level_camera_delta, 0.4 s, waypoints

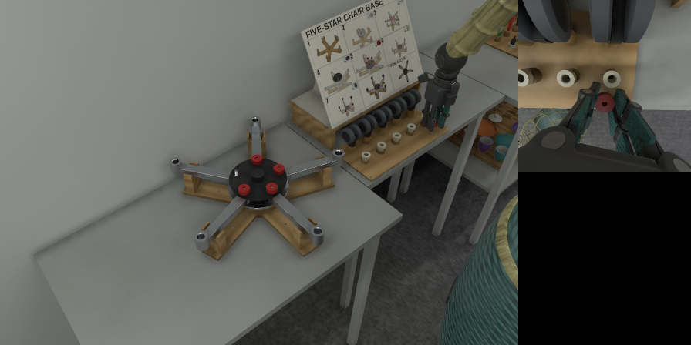R 507 992 1191, -1 100 0, 93 1 37, 25. Camera 1033, -3 71 70, 100 4 0

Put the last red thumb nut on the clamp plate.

R463417482500469499491
